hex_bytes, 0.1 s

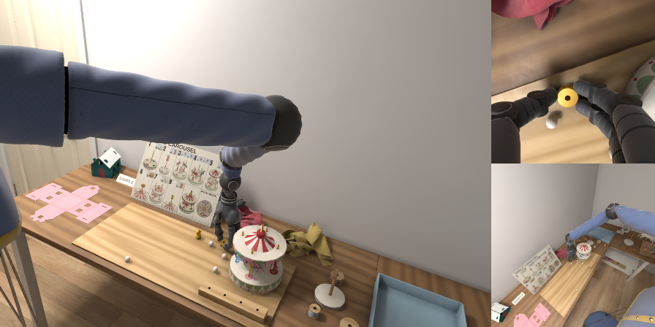R 9 853 1015, 2 100 -3, 68 -3 -74, 23, tips 0 -33 177, 15 10 179, -15 14 178. Base. Camera 1645, 4 45 89, 100 -10 0

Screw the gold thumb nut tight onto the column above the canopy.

800800800800800800F5980084A7E78007D57E98007CB7E8800800800
